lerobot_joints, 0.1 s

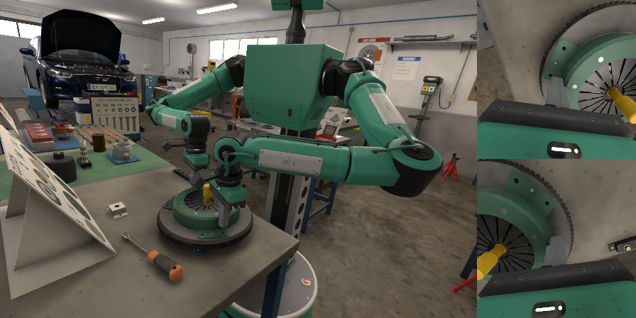R joints 55 31 -78 113 -121 92 97, 467 -70 83, 2 5 -100, -34 -94 -5, 0. L joints 58 36 -76 102 67 -88 -136, 543 138 82, -2 -5 -100, -32 -94 6, 0. Torso joints 732. Base. Camera 948 489 445, -74 -59 -33, -64 76 9
{"right_j1.pos": 54.6, "right_j2.pos": 30.7, "right_j3.pos": -77.8, "right_j4.pos": 112.9, "right_j5.pos": -121.4, "right_j6.pos": 91.8, "right_j7.pos": 97.1, "right_grip.pos": 0, "left_j1.pos": 58.5, "left_j2.pos": 35.9, "left_j3.pos": -76.0, "left_j4.pos": 101.8, "left_j5.pos": 66.7, "left_j6.pos": -87.8, "left_j7.pos": -136.2, "left_grip.pos": 0, "t1.pos": 732.5, "forward.pos": 0.0, "left.pos": 0.0, "turn_left.pos": 0.0}

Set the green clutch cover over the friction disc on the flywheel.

{"right_j1.pos": 54.1, "right_j2.pos": 30.3, "right_j3.pos": -77.3, "right_j4.pos": 112.8, "right_j5.pos": -122.2, "right_j6.pos": 89.4, "right_j7.pos": 97.0, "right_grip.pos": 0, "left_j1.pos": 57.8, "left_j2.pos": 35.4, "left_j3.pos": -75.3, "left_j4.pos": 102.2, "left_j5.pos": 68.3, "left_j6.pos": -86.3, "left_j7.pos": -136.6, "left_grip.pos": 0, "t1.pos": 732.1, "forward.pos": -0.1, "left.pos": -0.2, "turn_left.pos": 0.0}
